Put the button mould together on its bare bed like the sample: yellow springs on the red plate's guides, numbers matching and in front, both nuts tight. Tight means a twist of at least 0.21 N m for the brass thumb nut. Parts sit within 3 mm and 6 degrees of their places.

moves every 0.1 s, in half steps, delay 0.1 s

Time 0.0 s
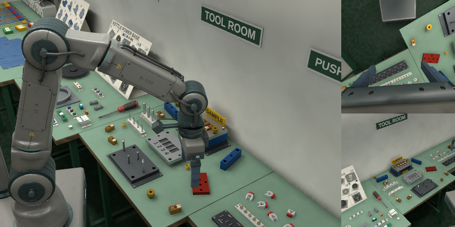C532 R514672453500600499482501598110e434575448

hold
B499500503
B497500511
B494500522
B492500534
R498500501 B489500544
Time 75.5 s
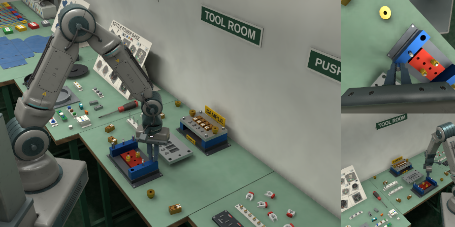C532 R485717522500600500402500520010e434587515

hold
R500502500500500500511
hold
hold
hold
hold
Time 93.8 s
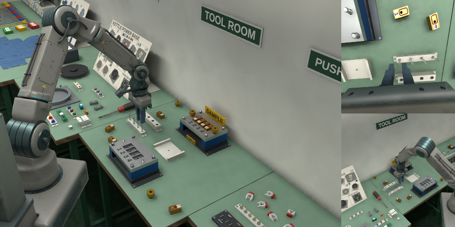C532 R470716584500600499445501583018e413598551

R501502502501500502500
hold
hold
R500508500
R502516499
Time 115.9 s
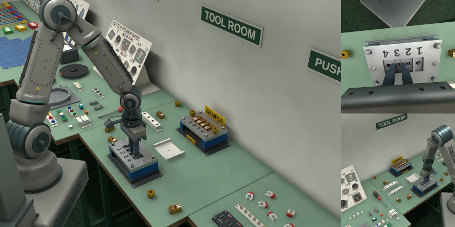C532 R467714529499600499445500583014e416583525

R491480557
R487486584
R486492599500500500504
R484496605e474518547
R483498606e476522550
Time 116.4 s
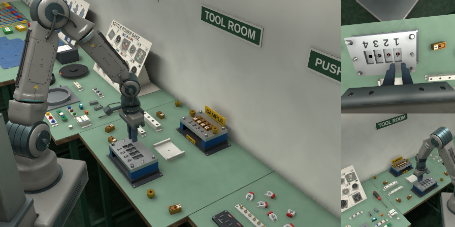C532 R464710549500600499445501583018e409585533

R484500608e478524549
R486502607e482528548
R484506605e485530549
R483506606e485532549
R484508605e486536551
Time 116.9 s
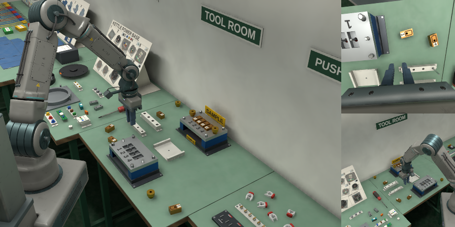C532 R459711578500600499445501583018e404593547

R485510602e488540550
R486514597e491542547
R487516587e495542542
R490516560e497532531
R495514535503500501500e501520519
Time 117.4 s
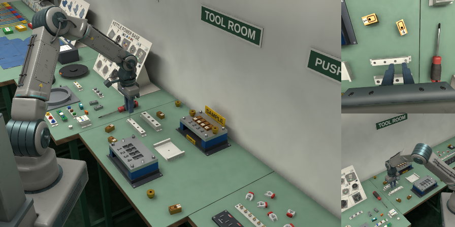C532 R455714603500600498445501583018e402604559

hold
R501502502
hold
R500500500
R500502500
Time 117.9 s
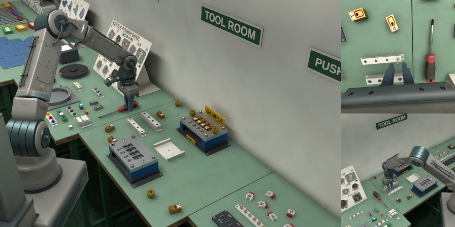C532 R455716606500600500445500583018e402605560

R500510500
R500516500
R500518500
R500516500
R502512499
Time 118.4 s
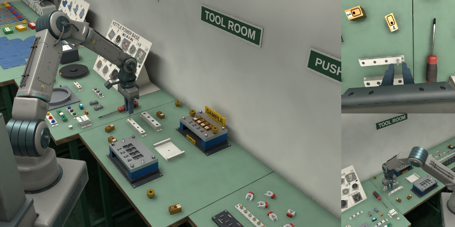C532 R455719606500600500445500583018e403606561

R502508499
R500504500
hold
R500500500500500500482
hold
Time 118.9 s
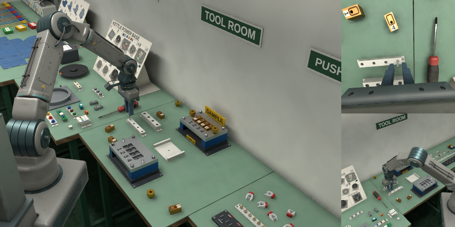C532 R455721606500600500445500583007e403607562

hold
hold
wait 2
R500484500
R502468496
R504456473
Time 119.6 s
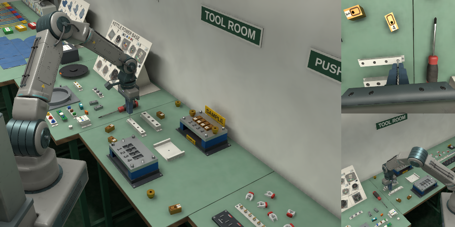C532 R455717606500600500445500583003e403605560

R510452447
R514454425
R517460411
R518464403
R519468400
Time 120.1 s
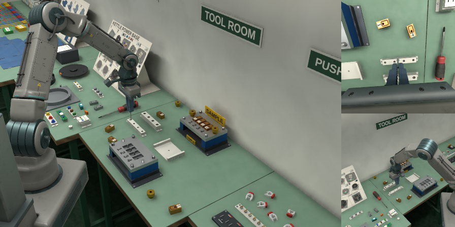C532 R459706586500600500445500583003e403592546

R519472400
R517474401e499466445
R518476398
R518478398
R519482397
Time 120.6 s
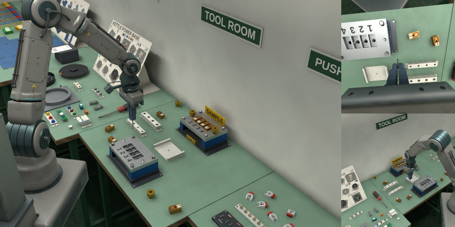C532 R464699558500600500445500583003e404582530

R518486398
R518492398
R519498400499500498500
R519508407
R515520419
